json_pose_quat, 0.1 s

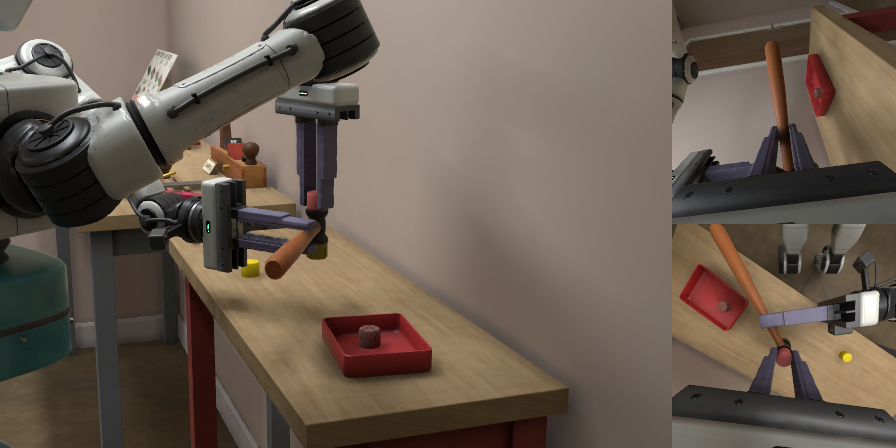R 502 -186 162, 0 1 -100, 15 99 1, 26. L 440 -218 122, 13 -99 0, 0 0 -100, 21. Base. Camera -563 -1092 442, 76 62 -22, 63 -77 0
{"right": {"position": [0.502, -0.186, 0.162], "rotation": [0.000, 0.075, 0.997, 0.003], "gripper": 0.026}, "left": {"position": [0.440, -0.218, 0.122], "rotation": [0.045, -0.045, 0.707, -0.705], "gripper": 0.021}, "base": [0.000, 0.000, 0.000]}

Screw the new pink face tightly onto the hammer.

{"right": {"rotation": [-0.001, 0.312, 0.950, -0.001], "gripper": 0.000}, "left": {"position": [0.440, -0.218, 0.123], "rotation": [0.046, -0.046, 0.706, -0.706], "gripper": 0.000}}
